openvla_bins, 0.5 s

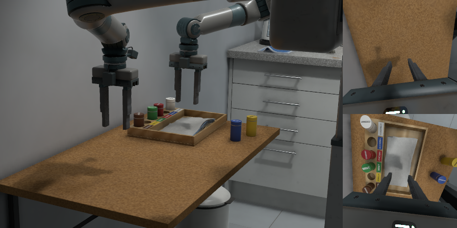R 57 -52 2065, -2 96 26, 91 13 -40, 58. L -162 28 1671, -1 97 26, 91 12 -40, 58. Base. Camera 1365, 1 -97 -26

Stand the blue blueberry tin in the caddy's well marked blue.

202 143 96 127 128 127 116 128 128 128 128 128 128 115 128 128 128
